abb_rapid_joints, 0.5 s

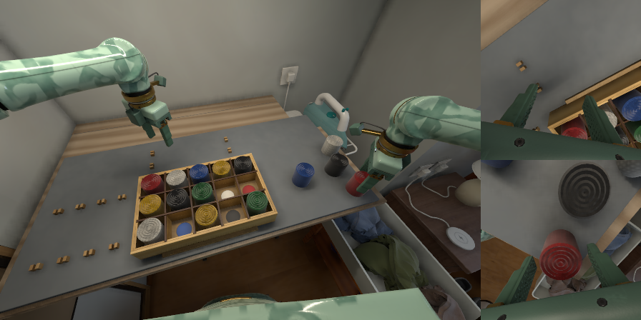R joints 89 77 -94 117 114 -98 14, 388 -381 72, 0 0 -100, 83 -56 0, 71. L joints 102 33 -100 82 128 -102 45, 545 196 131, 0 0 -100, -57 -82 0, 63. Torso joints 368. Base. Camera 133 -7 491, 64 -6 -76, -9 -100 0
T_ROB_R: MoveAbsJ [89.0,77.5,-93.6,116.5,114.4,-98.4,13.9], vmax, fine, tool0;
T_ROB_R: g_MoveTo 70.7;
T_ROB_L: MoveAbsJ [101.8,33.3,-99.6,81.9,127.6,-102.2,45.3], vmax, fine, tool0;
T_ROB_L: g_MoveTo 62.8;
Set_torso [368.1];
Set_base [0.0,0.0,0.0];

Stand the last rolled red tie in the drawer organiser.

T_ROB_R: MoveAbsJ [89.1,77.5,-93.6,116.3,114.8,-98.5,13.7], vmax, fine, tool0;
T_ROB_R: g_MoveTo 42.1;
Set_base [0.2,0.1,0.0];
